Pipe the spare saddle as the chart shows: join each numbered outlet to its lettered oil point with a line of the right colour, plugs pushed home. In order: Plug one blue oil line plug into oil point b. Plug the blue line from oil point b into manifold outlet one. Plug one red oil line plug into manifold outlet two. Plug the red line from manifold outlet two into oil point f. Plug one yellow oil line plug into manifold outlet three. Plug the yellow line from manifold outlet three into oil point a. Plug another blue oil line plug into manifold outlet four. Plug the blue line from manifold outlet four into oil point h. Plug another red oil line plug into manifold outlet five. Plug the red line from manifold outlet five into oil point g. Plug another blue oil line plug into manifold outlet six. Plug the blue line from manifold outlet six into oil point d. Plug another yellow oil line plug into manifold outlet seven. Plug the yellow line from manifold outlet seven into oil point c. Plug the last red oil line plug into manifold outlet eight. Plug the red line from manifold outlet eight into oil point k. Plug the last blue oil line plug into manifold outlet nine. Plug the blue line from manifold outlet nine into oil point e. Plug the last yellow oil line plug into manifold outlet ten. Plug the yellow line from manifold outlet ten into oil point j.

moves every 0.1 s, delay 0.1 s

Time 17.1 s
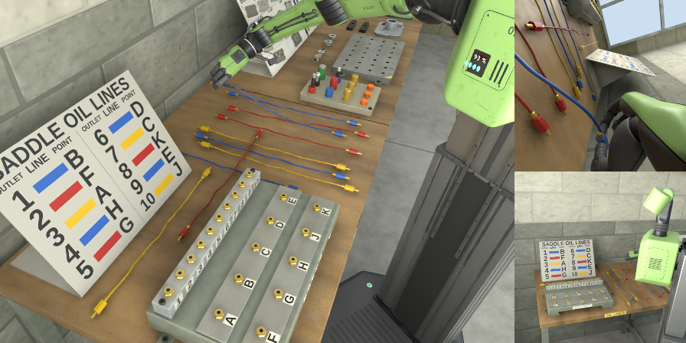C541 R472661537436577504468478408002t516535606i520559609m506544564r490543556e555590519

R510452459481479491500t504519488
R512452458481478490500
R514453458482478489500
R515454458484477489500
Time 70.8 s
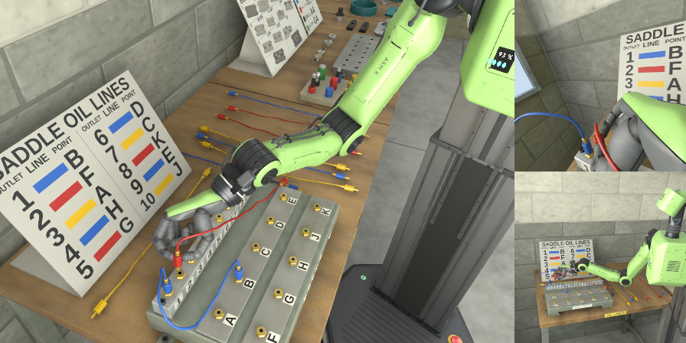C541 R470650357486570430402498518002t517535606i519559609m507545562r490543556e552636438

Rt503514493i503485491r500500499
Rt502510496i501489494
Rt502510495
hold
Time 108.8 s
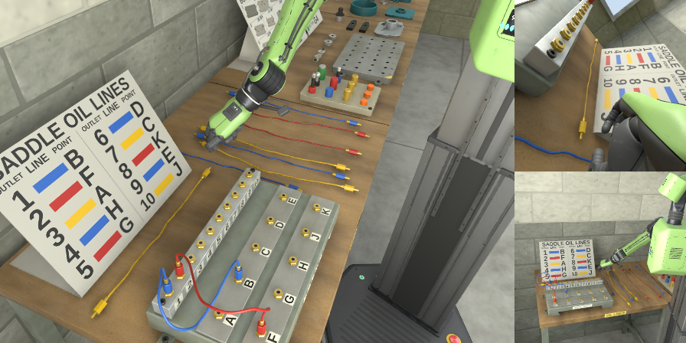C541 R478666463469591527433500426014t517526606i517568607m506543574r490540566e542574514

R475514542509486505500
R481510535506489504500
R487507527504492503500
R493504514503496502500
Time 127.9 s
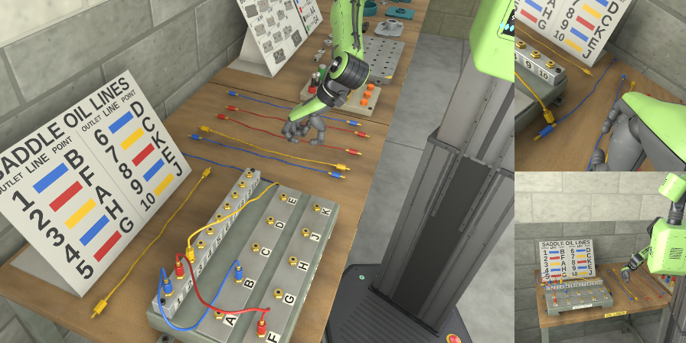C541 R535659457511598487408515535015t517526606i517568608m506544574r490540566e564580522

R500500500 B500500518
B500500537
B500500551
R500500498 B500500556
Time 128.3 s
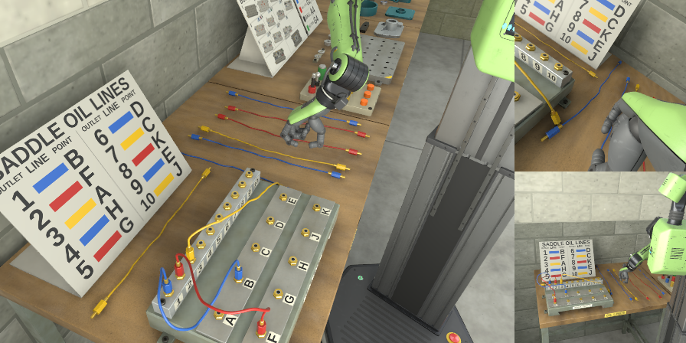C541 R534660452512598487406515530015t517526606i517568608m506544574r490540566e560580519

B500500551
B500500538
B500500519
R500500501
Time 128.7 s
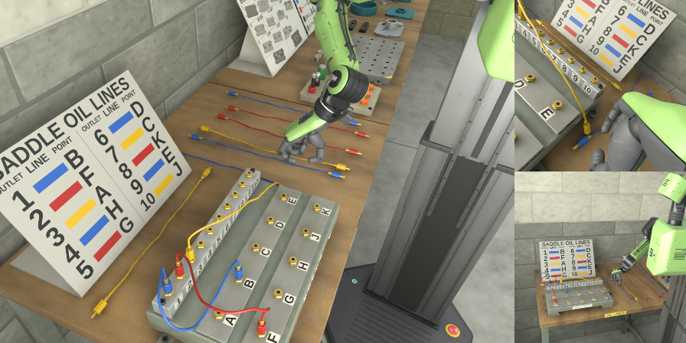C541 R532660437514599489402515516015t517526606i517568608m506544574r490540566e548580507

R500500502
R500500501
hold
hold
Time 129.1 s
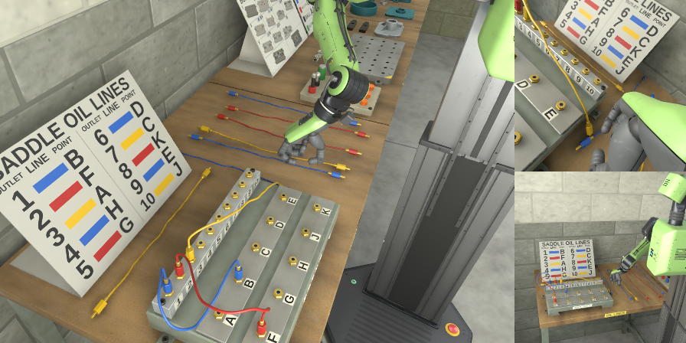C541 R532660437514598489402515515015t517526606i517568608m506544574r490540566e547580506

hold
R495504502502505501500
R489509505505510503500
R485512505508515503500
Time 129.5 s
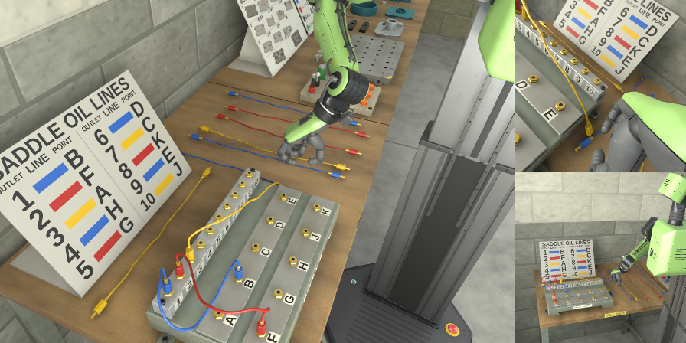C541 R532660437513599490403514518015t517526606i517568608m506544574r490540566e549582506

R484513504510517502500
R486514503511516500500
R488512502511514499500
R490509502510512498500
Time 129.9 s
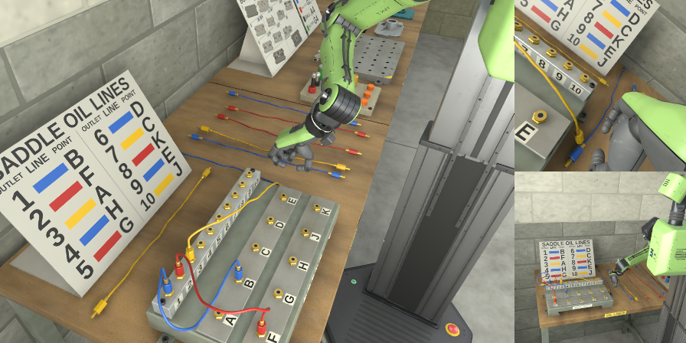C541 R525666439509600501409508541015t517526606i517568608m506544574r490540566e558598499

R493507502508509498500
R496504501504505499500
hold
hold
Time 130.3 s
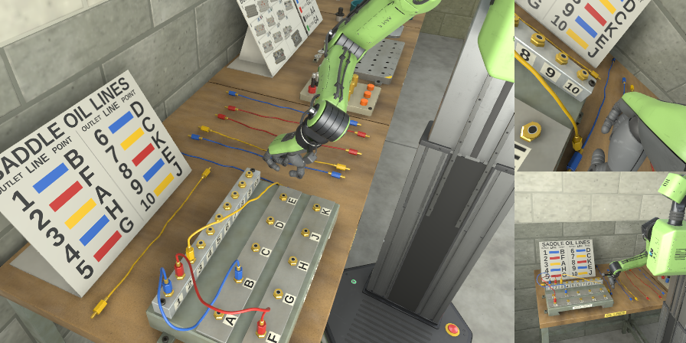C541 R522669440513599511416505554015t517526606i517568608m506544574r490540566e560607491

hold
hold
R501507498500500498500
R502514496499500497500
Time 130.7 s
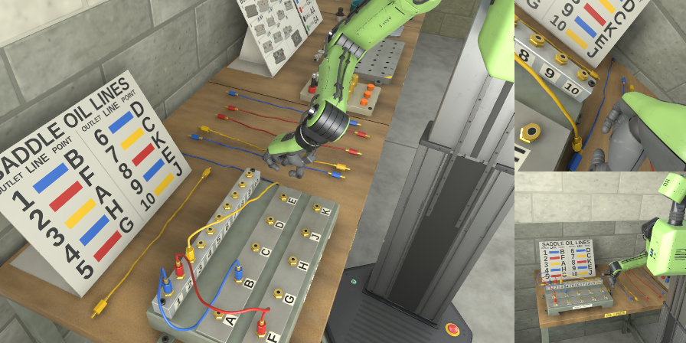C541 R522669440512599511416505554015t517526606i517568608m506544574r490540566e560607491

R500518494498501497500
R498518492498501498500
R496515492498500498500
R495510493
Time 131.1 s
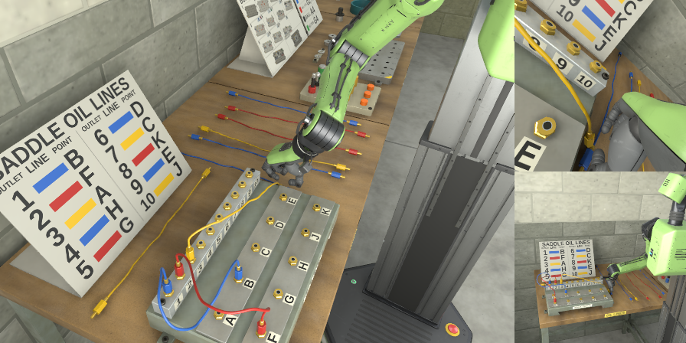C541 R523676438517598508417510555015t517526606i517568608m506544574r490540566e562611488

R497505496
R499501499500500500500
hold
hold
hold
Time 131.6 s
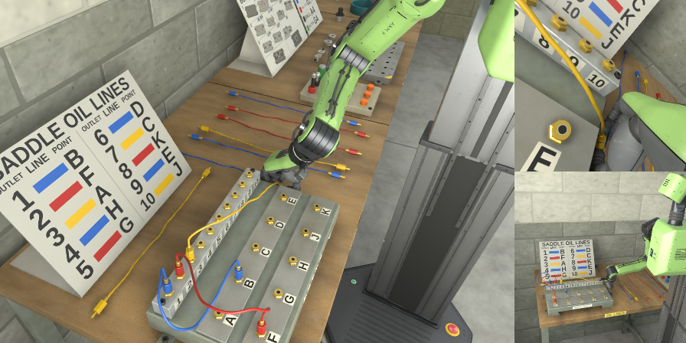C541 R521679436518598508417511554015t517526606i517568608m506544574r490540566e562612486

R500500499t501504500i501496500
Rt501505500i501495500
hold
Ri500495500
Ri500495500
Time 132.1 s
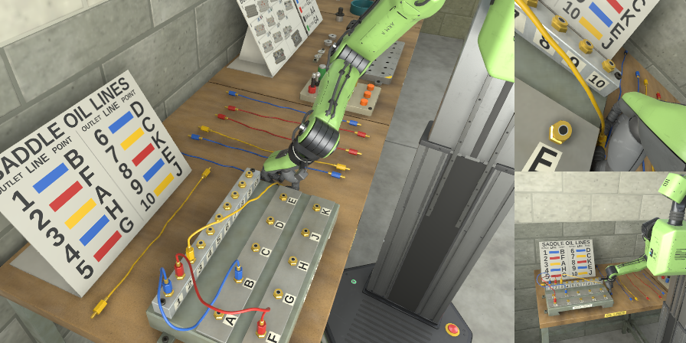C541 R521679436518598508417511554009t518530606i518563608m506544574r490540566e562613485

Rt500502500i500495500
Rt500503500i500498500
Rt500502498i501497498m500500499r500500499
Rt501510495i502490494m500500497r500500497
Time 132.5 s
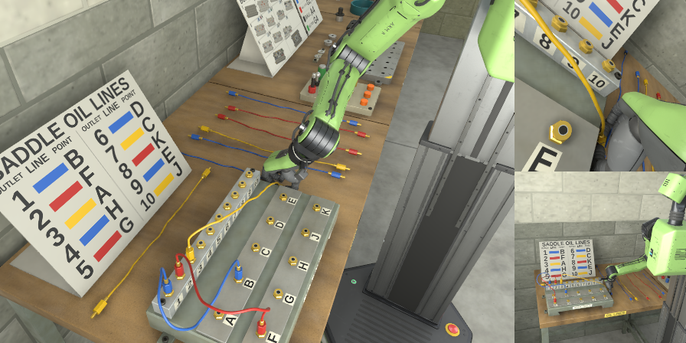C541 R521679436518598508417511554005t518531606i518560608m506544574r490540566e562613485

R500501500t502516491i504483489
Rt502517491i503483489m500500497r500500497
Rt503518491i504482489m500500497r500500497
Rm500500497r500500497
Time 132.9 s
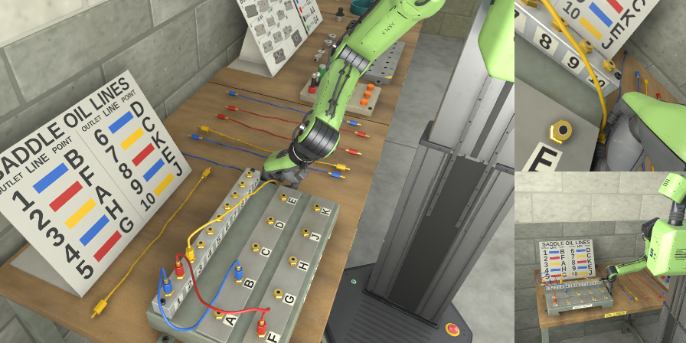C541 R521679436518598508417511554003t517533605i518558607m506544571r490540563e562613485

R500501500m500500497r500500497
Rm500500497r500500497
hold
Rm500500497r500501497
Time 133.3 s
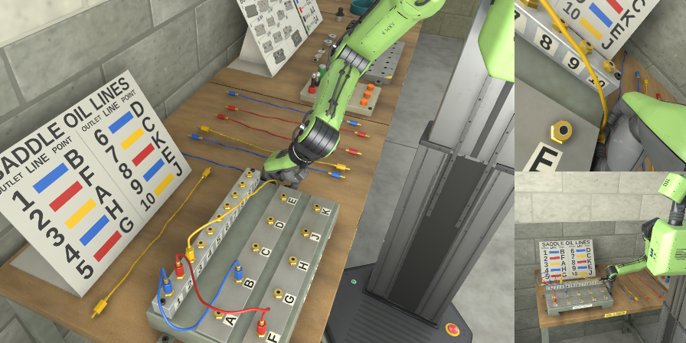C541 R521679436518598507417511554002t517534606i518558608m506544568r490540560e562613485

hold
R501499503m500500497
R505490513502500502500m500501498r500501499
R510479515502498502500
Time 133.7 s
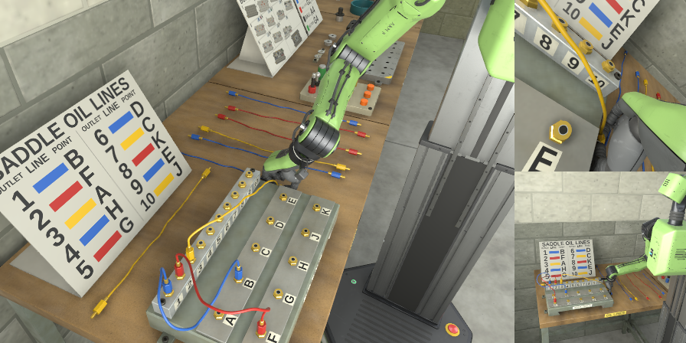C541 R521679436518598508417511554002t517534606i518558608m506544565r490541557e562612486

R520469500501492499500
R527463480499486495500
R530464464495485493500
R528469454491486493500
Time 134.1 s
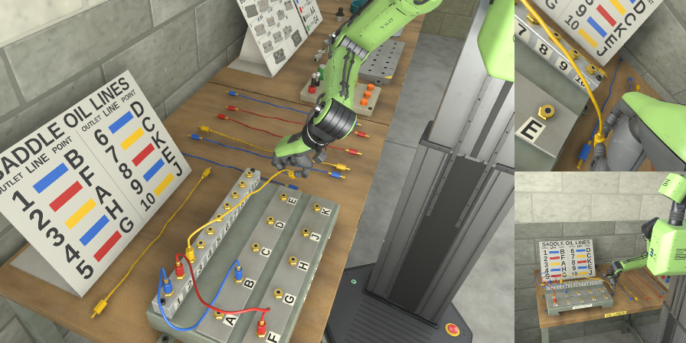C541 R529666436518598510411511545003t518534606i518558608m506545563r490542556e563608491

R525475449488487493500
R523478446486487494500
R520480443485487494500
R516479442486486495500
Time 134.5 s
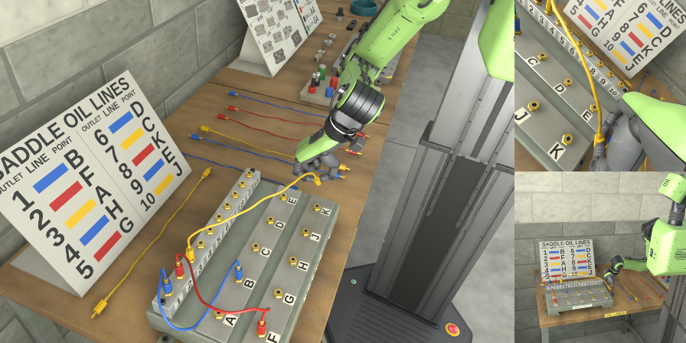C541 R540655415526597499406526523003t518534606i518558608m506545563r490542556e570618480

R511477442487485497500
R506474443487484500500
R500469445487484503500
R493465449487486506500
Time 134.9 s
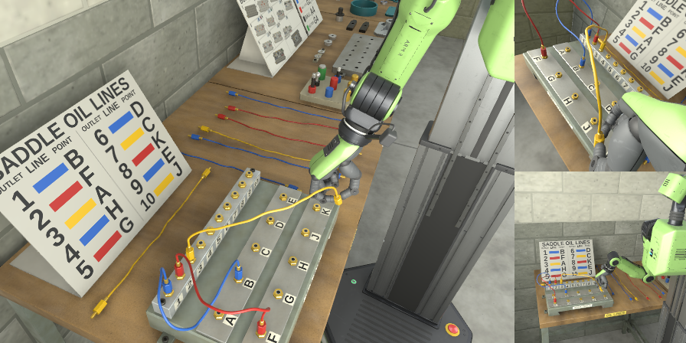C541 R545645390532594487405532496003t518534606i518558608m506545563r490542556e576627459

R486461454488490508500
R479459459488494509500
R472459463489498510500
R466461466490501509500
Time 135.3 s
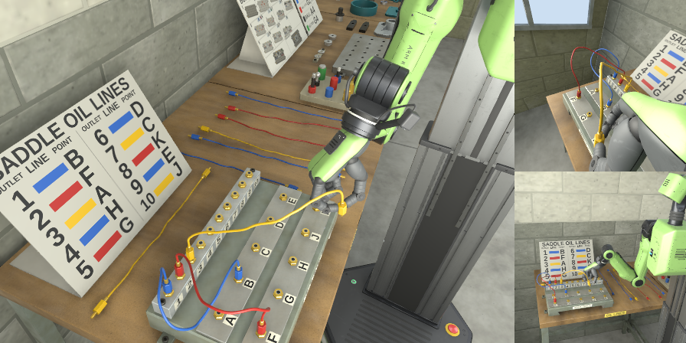C541 R539628370525593475405519476003t518534606i518558608m506545563r490542556e571629439

R462464469492504508500
R458466472493506506500
R454467473494509505500
R451469475495510504500
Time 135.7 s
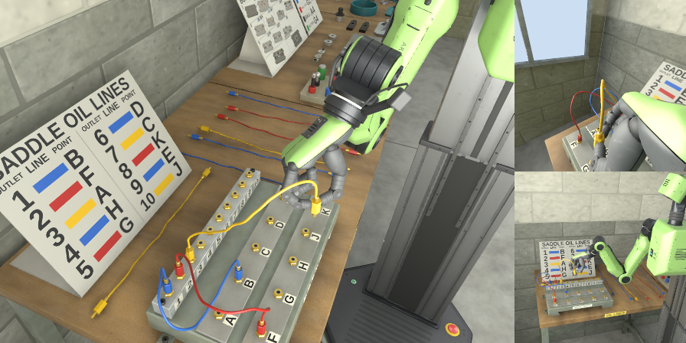C541 R523612355513592463402505479003t518534606i518558608m506545563r490542556e556623424

R449471478496511502500
R452480482496511501500
R463507488496508501500
R478536496497504501500
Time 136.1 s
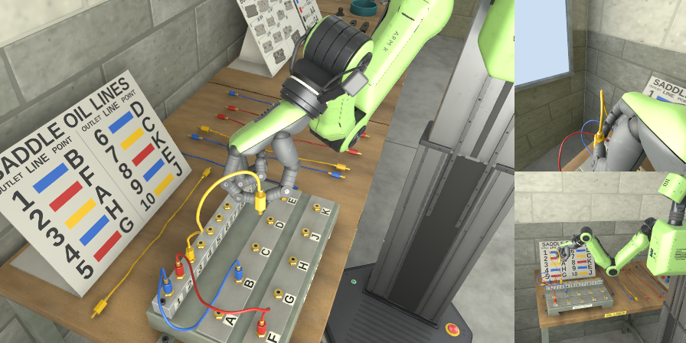C541 R501601345504590456400501494003t518534606i518558608m506545563r490542556e542613414

R491555503
R499563506499498500500
R502565506500497500500
R503566505500496500500
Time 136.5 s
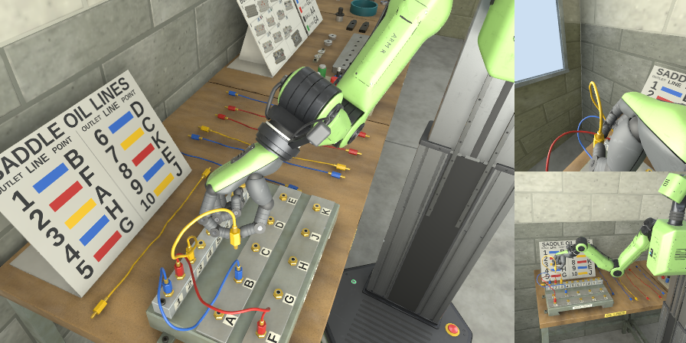C541 R495620344502588453400500496003t518534606i518558608m506545563r490542556e546618424

R503565505500495500500
R501562504500496500500
R494554502
R486541499
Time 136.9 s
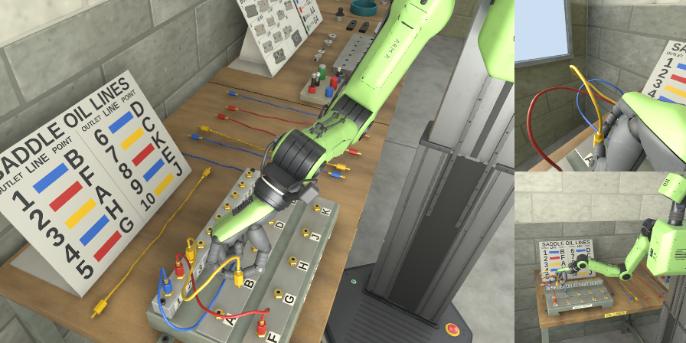C541 R496648346505589454401501490003t518534606i518558608m506545563r490542556e554624434

R479520494500501500500t502520488i504480487r500501499
R478502492500502500500
R486496495500502500500
R495498499
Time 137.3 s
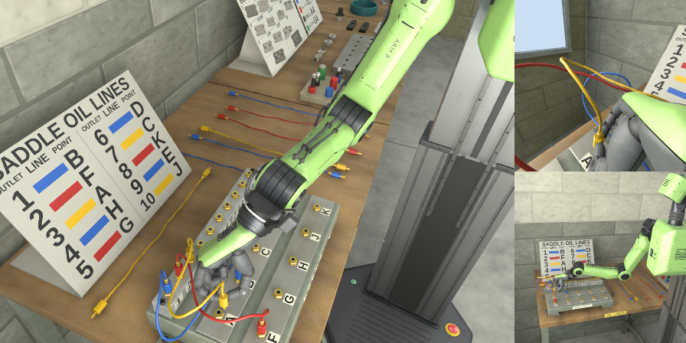C541 R489658343505589454400501491002t518534606i519558609m506545563r490543555e552622430

hold
hold
hold
hold
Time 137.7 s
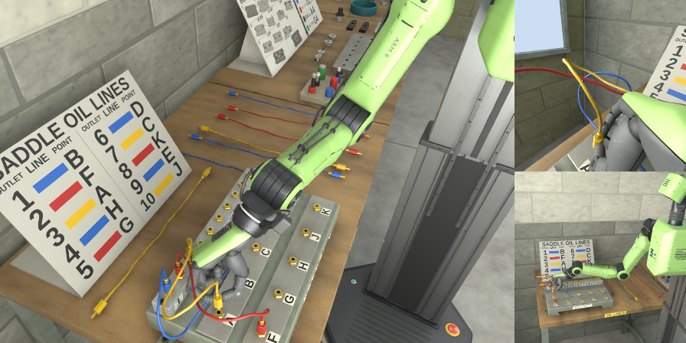C541 R488657343504589454400501492002t518534607i519557609m506545563r490543555e551622430

R500503501501497502500
R500506501502495503500
R500507501501497502500
R500506500500499501500
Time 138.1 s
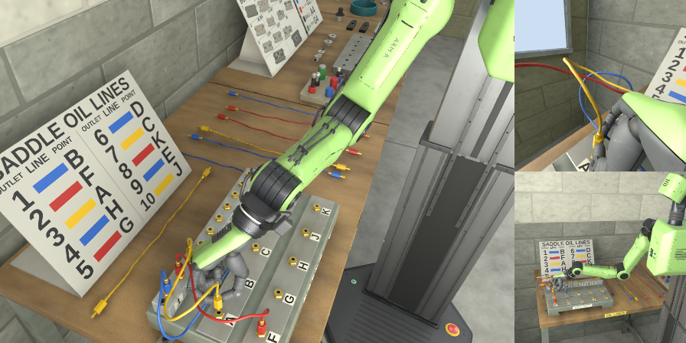C541 R487659344504589455401498488002t518534607i519557609m506545563r490543555e551622430

R500506500
R500506500500499500500
R501506500
R501507501
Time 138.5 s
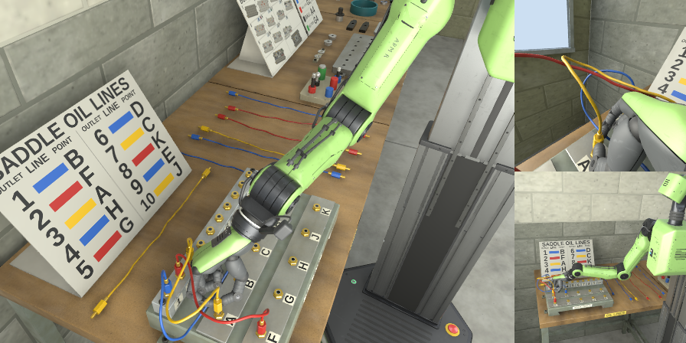C541 R487661343504589455401497487002t518534607i519557609m506545563r490543555e552622430

R501509501
R501511502
hold
hold
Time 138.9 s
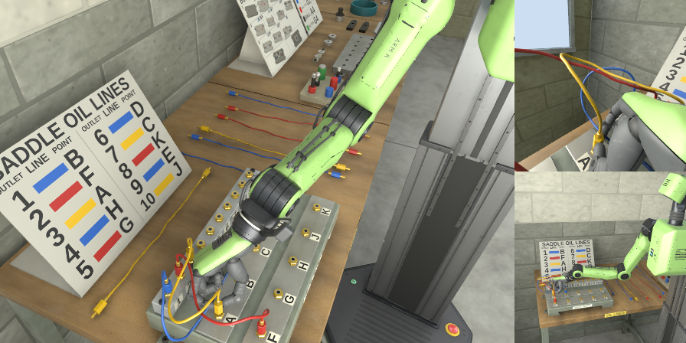C541 R487663344504589455401497486002t518534606i519558609m506545563r490543555e552622430

R501507501
hold
hold
Rt501514493i502487491m500500502r500499503
Rt500501498i500501497m500499507r500497506
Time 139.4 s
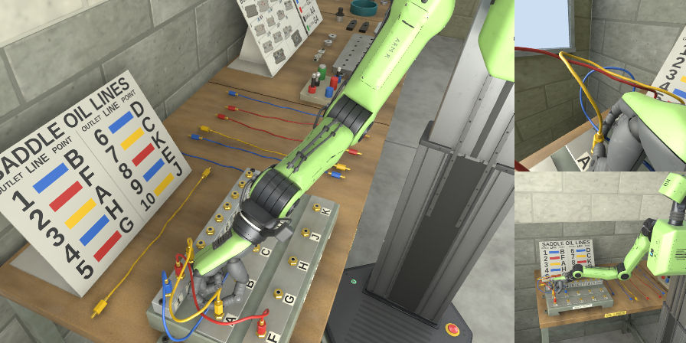C541 R488663344504589455401497486002t518534606i519558609m506545563r490543555e552623430

Rt499492500i498511499m500500508r500498506
R501506501t499490502i498513500m500500506r500499506
Rt499488503i497512501m500500505r500500506
Rt500495500i499505500
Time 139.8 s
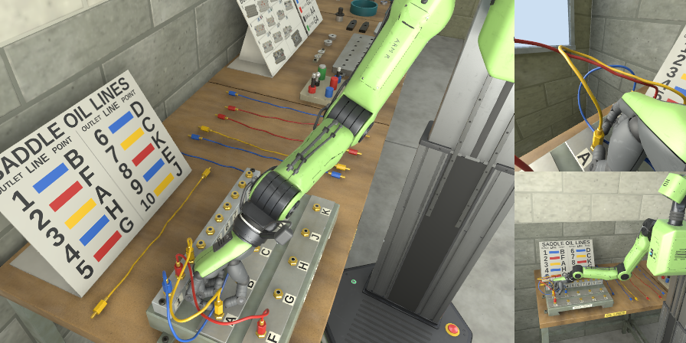C541 R488665344504589456401498486012t517528606i518566607m506544571r490541562e552623430

Rt500499499i499500500
hold
Ri500499500
hold
hold
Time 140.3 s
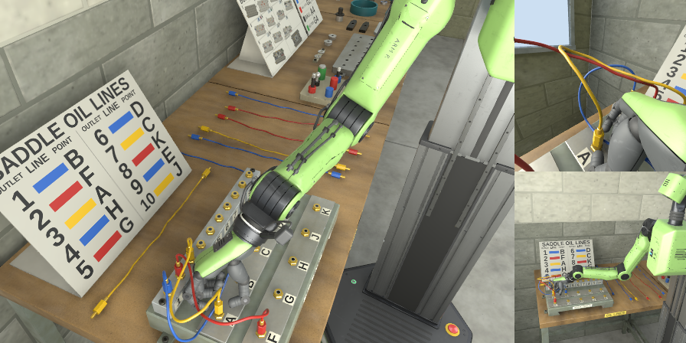C541 R488665344504589455401498486018t517524606i517570608m506544574r490541566e552623430

R499499498494503499500t500501500i500498500
R499498496489506498500t500506498i501494498m500500499r500500498
R499498496487507498500t500502499i500498499m500500501r500500499
R498497496488506498500t500507498i501493498m500500498r500500498
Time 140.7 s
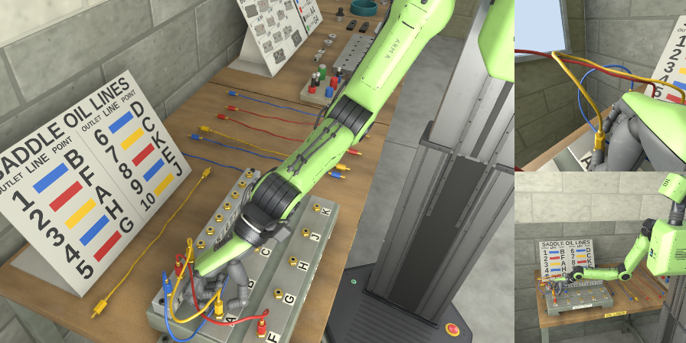C541 R488664343503584446400499492014t517526606i517567607m506544573r490541565e553623431

R499499498492504499500t500499501i500499501m500500501r500500501
Rt501503500i501495499m500500498r500500499
Rt500497501i499504501m500500502r500500501
R500499500500500500500
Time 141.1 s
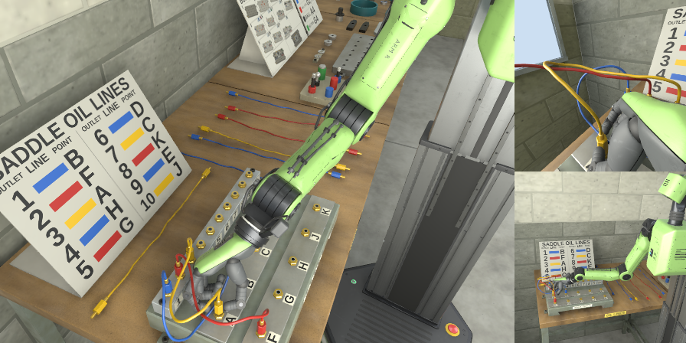C541 R487664342502579438400500497010t518529606i518563606m507544573r490541565e554623433

Rt500502501i500497502
R501499500i500496501
R502500501t500504500
Rt500504500i501494500
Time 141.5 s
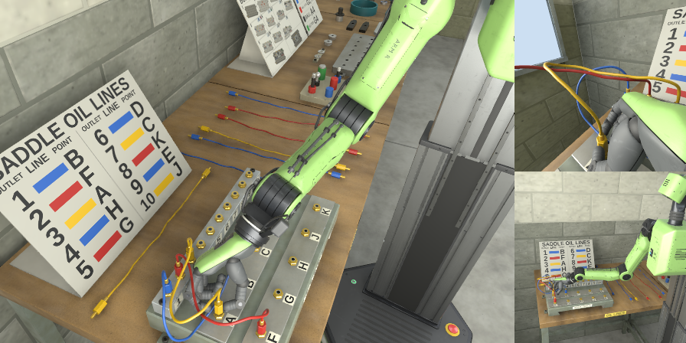C541 R487663342502579438400500497008t517530607i518563608m507544574r490541566e554623433

hold
Ri501495500
Rt500498499i500499499
Rt501507496i502491495m500500498r500500499
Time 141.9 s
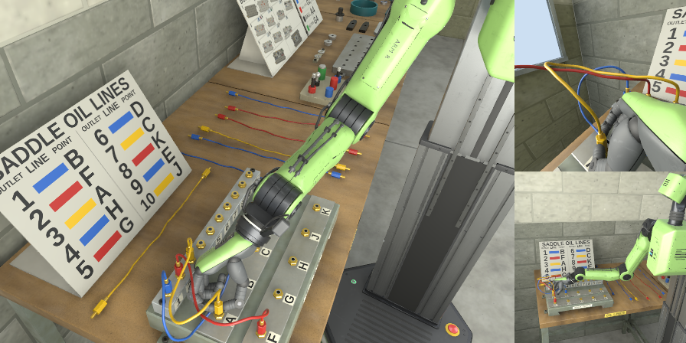C541 R488663342502579438400500496004t517532607i519558609m507544575r490541566e554624433

Rt502515492i503484490m500500497r500500497
Rt503521488i504480486m500500497
Rm500500497r500500497
R501499499t502521488i504479486m500500497r500500497
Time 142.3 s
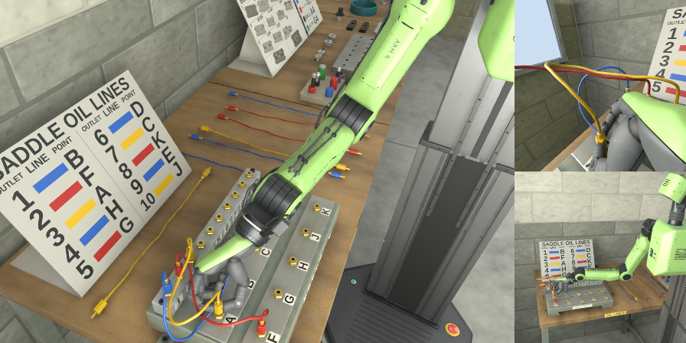C541 R488663342502579438400500496002t518533606i519558608m507544572r490541563e554624433

Ri504479485m500500497
Rm500500497r500500497
hold
Rt503521487i505478484m500500497r500501497
hold
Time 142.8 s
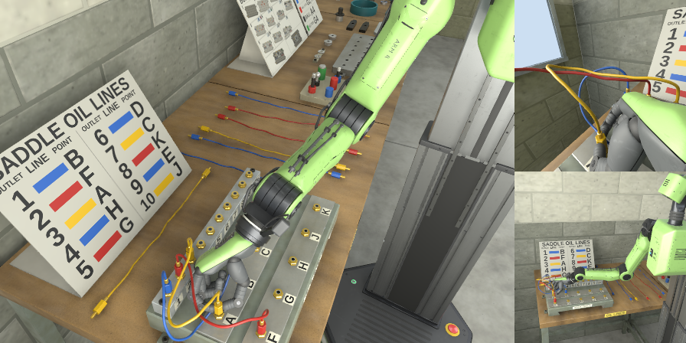C541 R488663342502579438400500496002t517534606i519558609m507544568r490541559e554624433

R501499500499500500500
R501499501497501499500m500500497r500501498
R502500501497502499500
R502502501
R502504501499500500500
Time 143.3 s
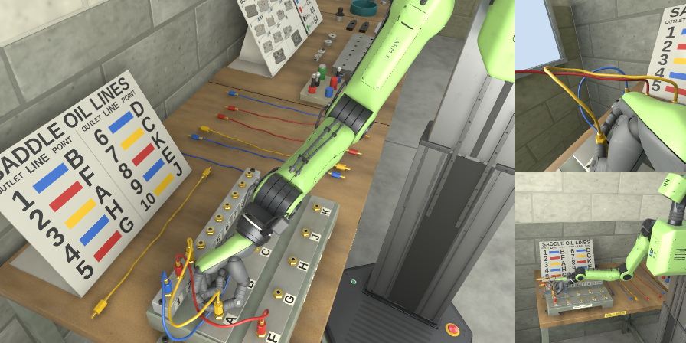C541 R488663342502577436400501498002t517534607i518558609m507544564r490542556e554624434

R503508502
R503511503
R504513503501500499500
R504514503
